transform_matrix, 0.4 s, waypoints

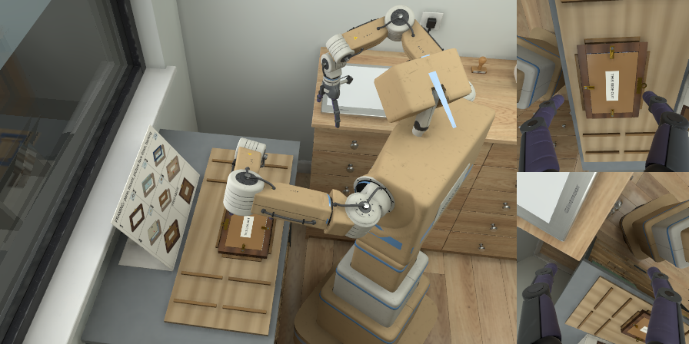R 431 -232 205, 0 0 -100, -87 49 0, 126, tips 0 -74 146, 0 74 147. L 388 278 155, -1 0 -100, 86 50 -1, 115, tips 0 66 146, 0 -66 147. Base. Camera -255 993 1531, 41 -49 -77, -78 -62 -3
right matrix: -0.487 -0.873 -0.001 0.431 -0.873 0.487 0.000 -0.232 0.001 0.000 -1.000 0.205; gripper: 0.126; thumb: 0.000 -0.074 0.146; index: 0.000 0.074 0.147
left matrix: -0.503 0.864 -0.007 0.388 0.864 0.503 -0.003 0.278 0.001 -0.007 -1.000 0.155; gripper: 0.115; thumb: 0.000 0.066 0.146; index: 0.000 -0.066 0.147
base: 0.000 0.000 0.000

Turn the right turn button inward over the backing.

right matrix: -0.489 -0.872 0.000 0.431 -0.872 0.489 0.000 -0.232 0.000 0.000 -1.000 0.205; thumb: 0.000 -0.075 0.146; index: 0.000 0.074 0.146
left matrix: -0.503 0.864 -0.003 0.380 0.864 0.503 0.005 0.308 0.006 0.000 -1.000 0.164; index: 0.000 -0.065 0.147
